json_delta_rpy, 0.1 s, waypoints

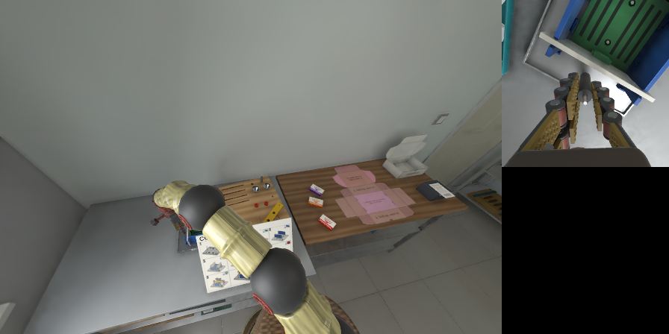R 544 515 941, 0 0 -100, -77 -64 0, 16. Base. Camera 61 191 1833, 71 -8 -70, -10 -99 1

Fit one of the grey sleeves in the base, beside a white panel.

{"arm": {"position": {"x": 0.1, "y": 0.0, "z": -2.8}, "rotation": {"roll": 0.3, "pitch": 0.2, "yaw": 0.7}, "grip": 0.08}, "base": {"forward": 0.5, "left": -0.1, "turn_left": 0.0}}
